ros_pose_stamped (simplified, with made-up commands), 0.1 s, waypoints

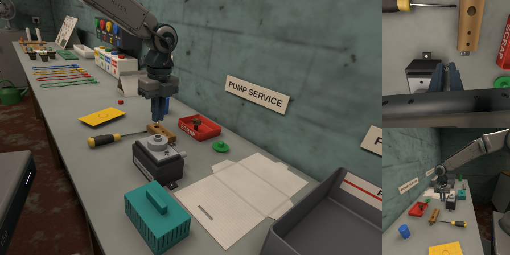R 543 109 115, 0 0 -100, 92 40 0, 9. Base. Camera 403 -480 400, 35 82 -46, 93 -35 10
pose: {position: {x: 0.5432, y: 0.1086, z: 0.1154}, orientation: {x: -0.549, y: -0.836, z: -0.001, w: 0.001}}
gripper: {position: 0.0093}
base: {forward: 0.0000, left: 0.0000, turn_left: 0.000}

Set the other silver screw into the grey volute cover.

pose: {position: {x: 0.5113, y: 0.0531, z: 0.1391}, orientation: {x: -0.515, y: -0.857, z: 0.000, w: 0.002}}
gripper: {position: 0.0004}
base: {forward: 0.0009, left: 0.0000, turn_left: 0.000}
